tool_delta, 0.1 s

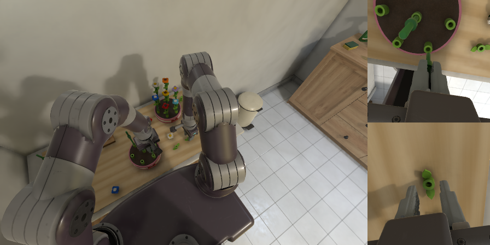R 28 828 420, 0 100 0, 53 0 -85, 32. L -156 719 298, 0 100 0, 86 0 51, 7. Base. Camera 881, 0 85 52, 100 0 0

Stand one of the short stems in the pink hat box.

R500500500500500500500 L500500502499500500493 B500500500
